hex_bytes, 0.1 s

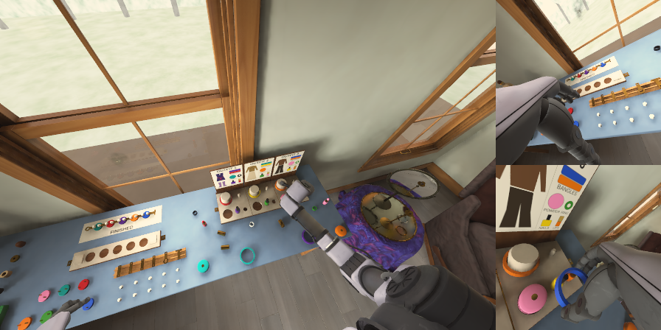R 270 805 398, 0 100 0, 69 0 72, 65, tips 15 5 125, 24 85 126, 5 85 125, -12 42 56, -28 40 51. L -482 669 -92, 0 100 0, 59 0 -81, 96, tips 15 12 123, 26 -105 124, 5 -106 125, -16 -106 122, -40 -102 103. Base. Camera 908, 0 81 59, 100 0 0

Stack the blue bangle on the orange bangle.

9218347EA8047FB82E799800800800800800800800800800800800800800800800800800800800800800000800800800800800800800800800800800800800800800800800800
